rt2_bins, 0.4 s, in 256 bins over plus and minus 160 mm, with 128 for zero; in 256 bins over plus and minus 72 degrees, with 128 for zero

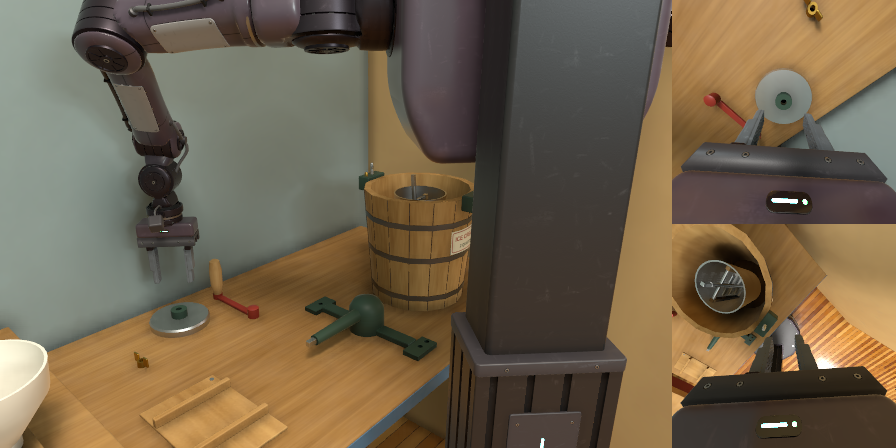R 403 -117 386, 0 0 -100, 4 -100 0, 30. L 363 548 108, -1 0 -100, 0 100 0, 56. Base. Camera -641 237 573, 94 -2 -34, -3 -100 -2

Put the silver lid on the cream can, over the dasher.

0 128 128 128 128 128 128 185 127 128 89 128 127 128 125 128 128 128
